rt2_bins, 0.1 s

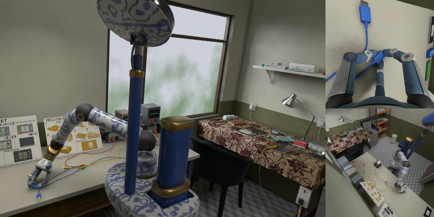R 420 457 18, -27 58 -77, 63 71 31, 21, tips 0 -17 145, 16 10 145, -16 10 145. Base. Camera -876 666 818, 75 -61 -26, -61 -79 9

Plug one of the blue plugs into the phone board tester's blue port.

0 128 128 128 141 134 128 244 128 128 128 128 128 128 128 128 128 128 128 128
